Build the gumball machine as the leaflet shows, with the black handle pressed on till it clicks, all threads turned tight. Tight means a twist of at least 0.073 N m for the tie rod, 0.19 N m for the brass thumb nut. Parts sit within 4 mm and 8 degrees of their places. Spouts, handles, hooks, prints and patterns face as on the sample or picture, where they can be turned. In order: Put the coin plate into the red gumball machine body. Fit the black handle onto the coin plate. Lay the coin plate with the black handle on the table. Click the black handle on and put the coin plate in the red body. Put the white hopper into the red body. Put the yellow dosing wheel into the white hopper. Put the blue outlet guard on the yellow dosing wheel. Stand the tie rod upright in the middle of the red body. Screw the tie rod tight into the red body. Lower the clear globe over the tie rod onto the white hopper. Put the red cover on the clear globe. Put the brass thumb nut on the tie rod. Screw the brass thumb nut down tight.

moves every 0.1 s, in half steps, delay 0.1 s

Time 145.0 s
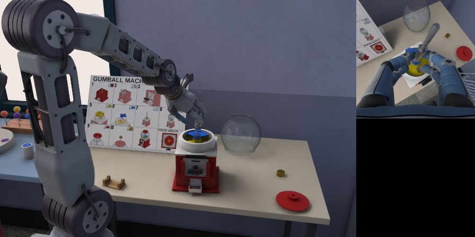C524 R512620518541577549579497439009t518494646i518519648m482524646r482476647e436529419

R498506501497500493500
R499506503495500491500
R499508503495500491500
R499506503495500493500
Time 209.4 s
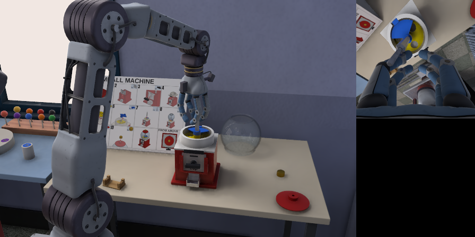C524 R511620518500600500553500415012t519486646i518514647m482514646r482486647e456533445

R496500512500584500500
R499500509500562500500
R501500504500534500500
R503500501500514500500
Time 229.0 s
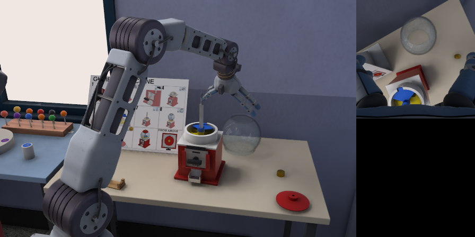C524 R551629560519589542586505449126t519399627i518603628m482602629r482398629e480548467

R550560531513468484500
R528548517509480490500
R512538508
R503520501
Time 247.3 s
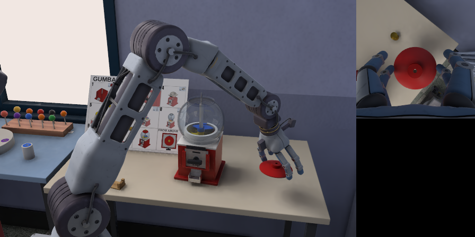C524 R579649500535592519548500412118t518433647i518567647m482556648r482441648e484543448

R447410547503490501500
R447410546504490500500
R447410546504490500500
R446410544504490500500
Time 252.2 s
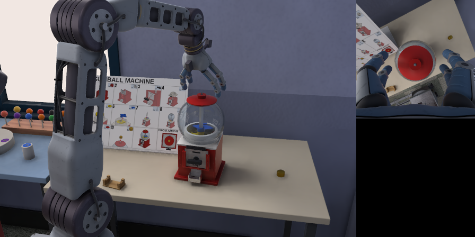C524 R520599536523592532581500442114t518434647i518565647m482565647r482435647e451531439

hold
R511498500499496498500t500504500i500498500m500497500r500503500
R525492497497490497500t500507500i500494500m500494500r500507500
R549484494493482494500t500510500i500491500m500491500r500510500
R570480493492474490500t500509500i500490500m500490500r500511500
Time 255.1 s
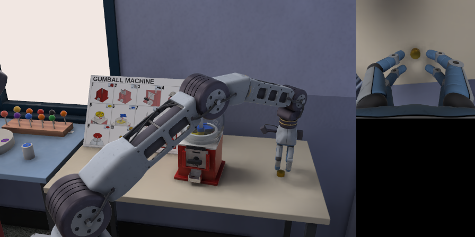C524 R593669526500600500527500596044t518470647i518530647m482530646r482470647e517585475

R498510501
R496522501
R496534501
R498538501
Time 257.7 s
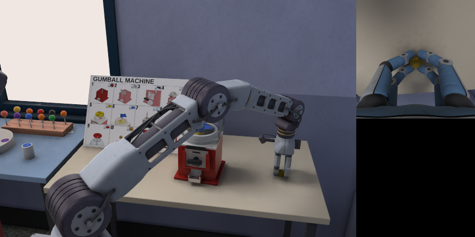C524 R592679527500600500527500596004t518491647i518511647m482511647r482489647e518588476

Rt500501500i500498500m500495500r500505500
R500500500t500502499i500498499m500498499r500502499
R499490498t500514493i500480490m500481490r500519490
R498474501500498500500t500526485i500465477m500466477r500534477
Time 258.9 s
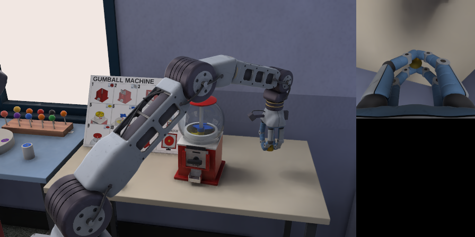C524 R578650531500600500472500596000t520499644i518505645m482503644r482497644e505570474

R445416514500438500500t498527481
R445416512502438499500
R442418511500438500500
R444420510501438497500
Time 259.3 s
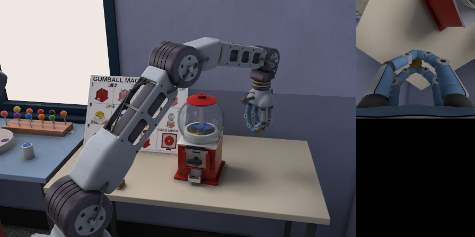C524 R566633533501600500433500575000t520498644i518506645m482503644r482497644e495560471

R441422509501438497500
R441424507501438497500
R439428508499436498500
R440432505499436498500
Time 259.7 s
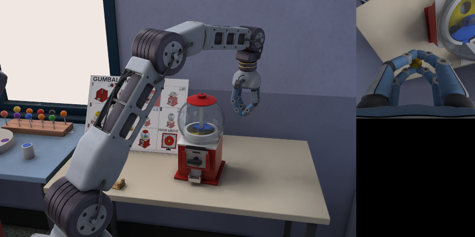C524 R554618535503600501408502539000t520498644i518507646m482503644r482497644e485551468

R439436503500438500500
R439440502500438500500
R436446500500438500500
R434450501497438499500
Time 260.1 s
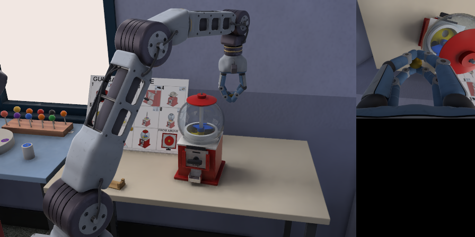C524 R543607536503600502400503501000t520498644i518507646m482503644r482497644e479546465

R434456499496438501500
R434462499496438501500
R437468498497440503500
R441474496497444503500
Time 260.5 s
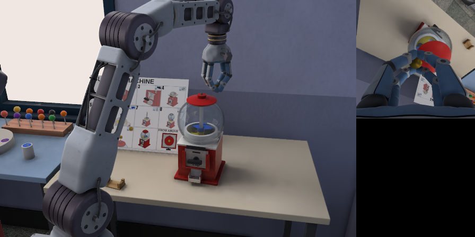C524 R530598535502600501409502458000t520498644i518507646m482503644r482497644e471541461

R450482497497454503500
R461490498499464503500
R477508500499478503500
R489520500500490500500
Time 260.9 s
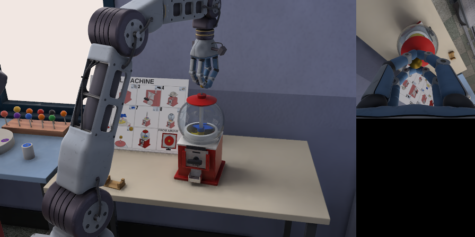C524 R520596535500600500427500432000t520498644i518507646m482503644r482497644e465538458

R498518501
hold
R500500500
hold
hold
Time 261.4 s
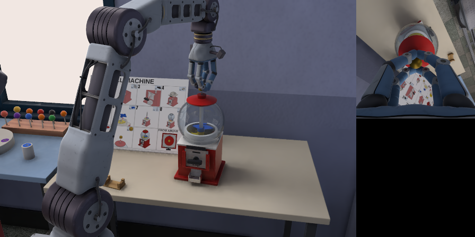C524 R519598535500600500428500431000t520498644i518507646m482503644r482497644e464538458

R500504500
R498510501
R498514501
R498514501
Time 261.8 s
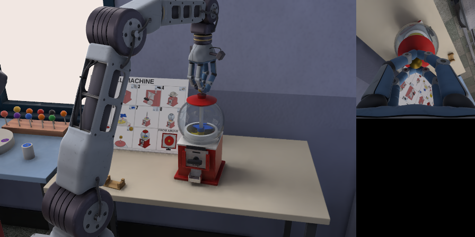C524 R519600535500600500428500431000t520498644i518507646m482503644r482497644e464538458

R500510500
R500508500
hold
hold
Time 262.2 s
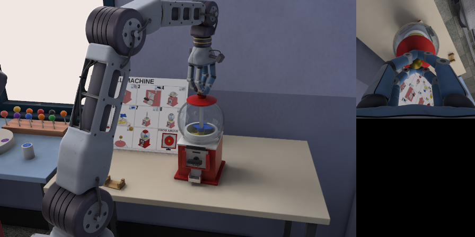C524 R519601535500600500428500431000t520500644i518506645m482503644r482497644e464538458

hold
R501504502
R501506502
R501508502
R501510502i500458466
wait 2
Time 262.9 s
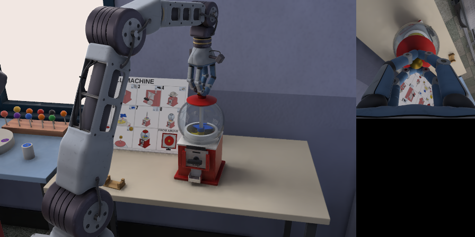C524 R519602535500600500428500431000t520501643i518507646m482504645r482498644e464538458

R500506500i500457466
R500504500500506500500
R500504500500524500500
R499502498500546500500
R497502499500576500500
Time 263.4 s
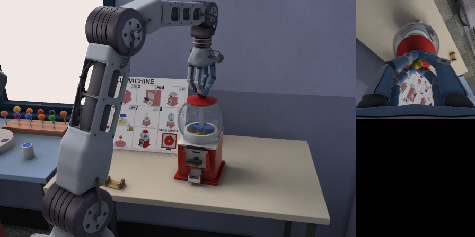C524 R519602535500600500423501436000t520501643i518508646m482504645r482498644e464538458

R498502501500598500500
R500502500500610500500t498525482
R500502500500612500500i500456465
R498502501500614500500
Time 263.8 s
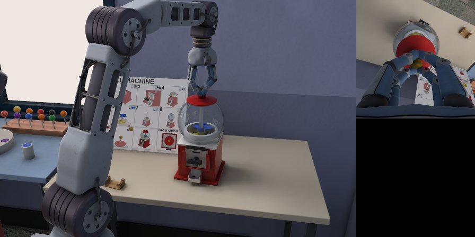C524 R519602535500600500400500502000t520500643i518508647m482504645r482498644e464538457

R498502501500612500500m500461468
R498502501500612500500
R498502501500612500500
R498502501500612500500
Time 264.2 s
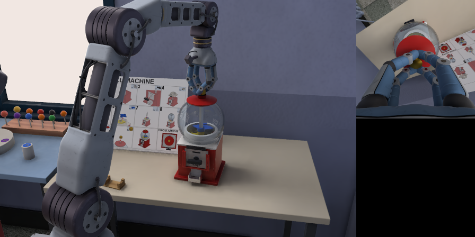C524 R519602534500600500431500572000t520500643i518508647m482504645r482498644e464538458

R498502501500612500500
R498502501500612500500
R499502503500612500500
R499502503500612500500
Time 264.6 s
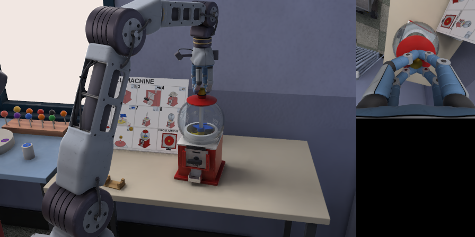C524 R519602534500600500502500600000t520500643i518508647m482504645r482498644e464538458

R499502503500612500500
R499502503502612499500
R499502503502612499500
R499502503500612500500
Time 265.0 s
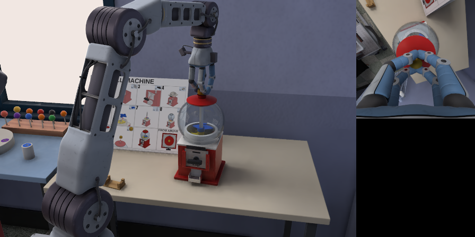C524 R519602534500600500565500576000t520500643i518508647m482504645r482498644e464538458

R501502502500612500500
R501502502500612500500
R501502502500612500500
R501502502500614500500
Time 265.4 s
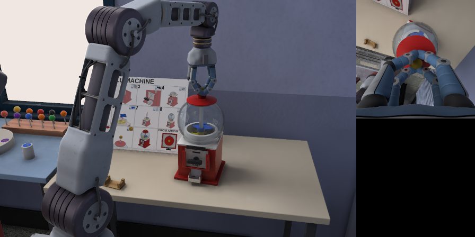C524 R519602534500600500600500498000t520501643i518508647m482504645r482498644e464538457

R501502502499614498500
R501502502499612498500
R501502502500612500500
R500502500500612500500
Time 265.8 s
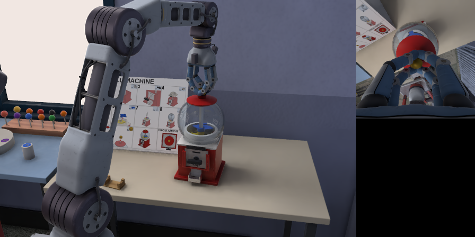C524 R518602535500600500569500428000t520501643i518508647m482504645r482498644e464538458

R500502500500612500500
R500502500500612500500
R500500500500608500500
R500498500500590500500
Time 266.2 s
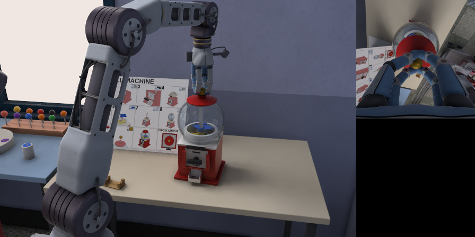C524 R519602535500600500508500400000t520501643i518508647m482504645r482498644e464538458

R500498500500566500500
R500498500500538500500
hold
hold
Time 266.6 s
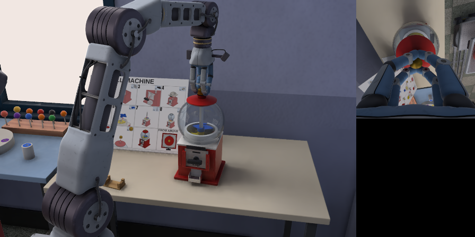C524 R519602535500600500459500409000t520501643i518508647m482504645r482498644e464538458

hold
R500498500500498500500t498522484i500459469m500464472r500533474
R499498498t499507494i500476485m500481487r500517489
R499498498500496500500t499489502i500499497m500504499r500494501
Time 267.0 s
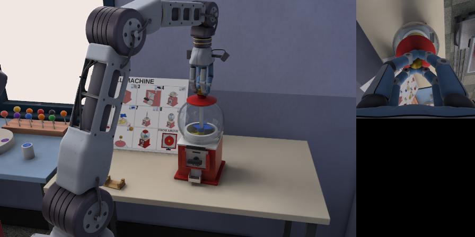C524 R519602535500600500459500409000t520501643i518508647m482504645r482498644e464538458

Rt499483504i500509500m500513502r500485503
R500498500500496500500m500515503
R500498500500494500500t499490502i500510501m500515503r500485503
R500500500500476500500t499497500i500505501m500506501r500494501
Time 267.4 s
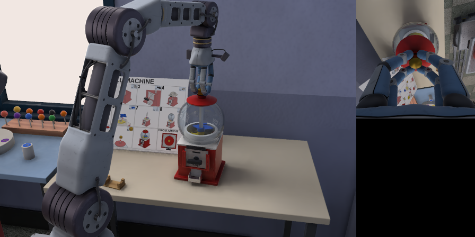C524 R519601534500600500461500408014t519484647i518515646m482515646r482486646e464538457

R500500500500454500500i500501500m500501500r500499500
R500500500500424500500
R500500500500402500500
R500500500500392500500
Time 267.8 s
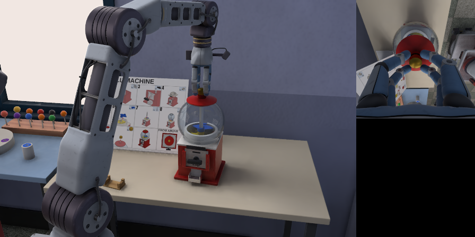C524 R519601534500600500491500400019t518483647i518517647m482518647r482482647e464538457

R500500500500390500500
R500500500500388500500
R500500500500388500500
R500500500500388500500
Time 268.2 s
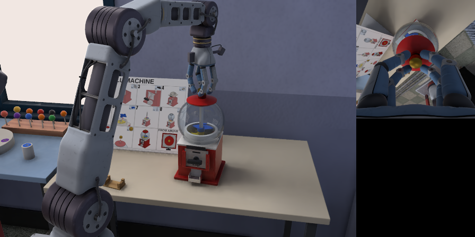C524 R519601534500600500570500429018t518483647i518517646m482518647r482483646e464538457

R500500500501388502500
R500500500501388502500
R502500499500388500500
R500500500500390500500
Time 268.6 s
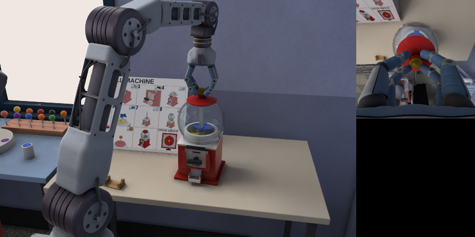C524 R519601534500600500600500499018t518483647i518517646m482518647r482483646e464538457

R500500500500390500500
R500500500500388500500
R500500500500388500500
R500500500500388500500
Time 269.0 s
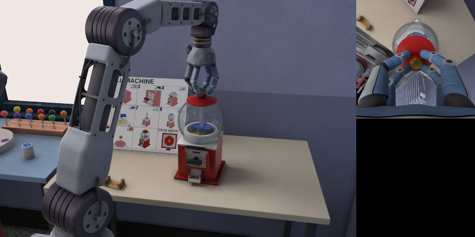C524 R519601534500600500578500562018t518483647i518517646m482518647r482483646e464538457

R500500500500388500500
R500500500500388500500
R500500500498388501500
R500500500498388501500
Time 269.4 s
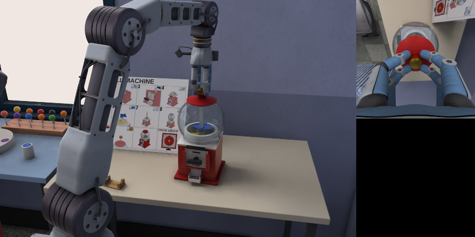C524 R519601534500600500502500600018t518483647i518517646m482518647r482483646e464538457

R500500500500390500500
R500500500500390500500
R500500500500388500500
R500502500500388500500
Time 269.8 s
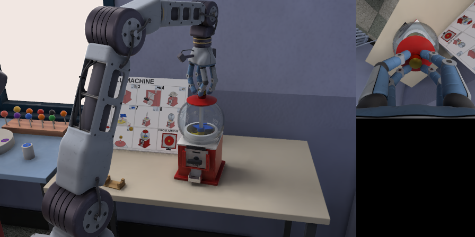C524 R519601534500600500439500579018t518483647i518517646m482518647r482483646e464538457

R500500500501388502500
R500500500500388500500
R500500500500388500500
R500500500500388500500
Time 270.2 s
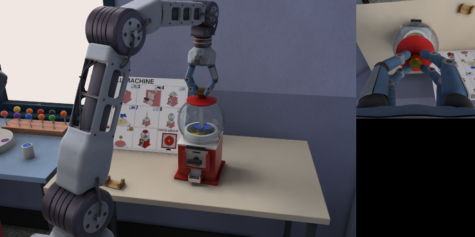C524 R519601534500600500400500502018t518483647i518517646m482518647r482483646e464538457

R500500500500392500500
R500500500500410500500
R500500500500434500500
R500500500500464500500
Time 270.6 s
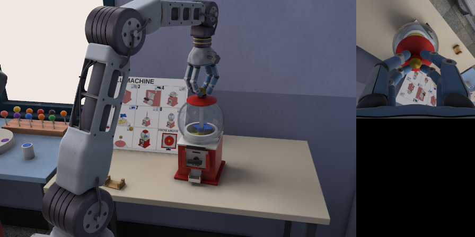C524 R519601534500600500418500443018t518483647i518517646m482518647r482483646e464538457

hold
R500500500
hold
Rt500502500i500499500m500498500r500501500
Rt500505500i500495500m500495500r500505500
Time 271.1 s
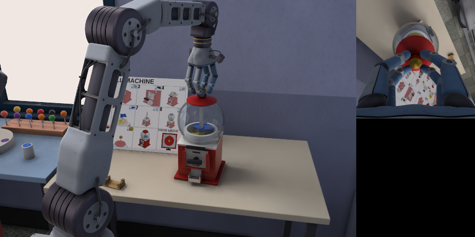C524 R519601534500600500428500431018t518483647i518517646m482517647r482483646e464538457

R500500500500502500500
R500500500500504500500t500505500i500495500m500495500r500505500
R500500500500508500500t500505500i500495500m500495500r500505500
R500500500500524500500t500505500i500495500m500495500r500505500
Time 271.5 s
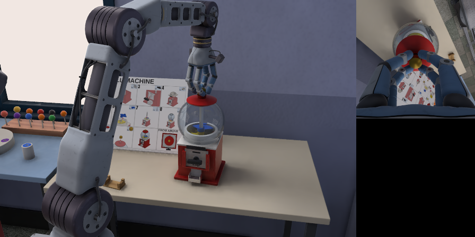C524 R519601534500600500426500433006t518489647i518512647m482512647r482488647e464538457

R500500500500546500500t500505500i500495500m500495500r500505500
R500500500500574500500t500499500i500495500m500494500r500505500
R500500500500598500500t500501499i500497500m500498499r500503500
R500500500500610500500t500514493i500482491m500481490r500518491
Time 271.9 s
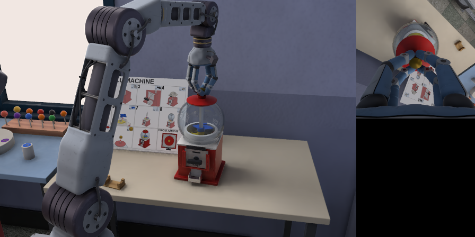C524 R519601534500600500403500474000t518490647i518507647m482508647r482493647e464538457

R500500500500612500500t500527485i500467478m500466477r500533478
R500500500500612500500t500533478i500459465m500457465r500542465
R500498500500612500500
R500498500500612500500i500461467m500460467r500538468
